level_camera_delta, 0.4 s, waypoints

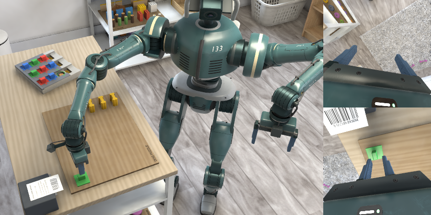R -278 1171 940, 0 100 1, -45 -1 90, 30. L 401 1006 925, 0 100 0, 96 0 -29, 110. Base. Camera 2092, 1 67 74, 100 -2 0

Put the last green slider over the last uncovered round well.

R502503495500500500500 L500500500 B500500500
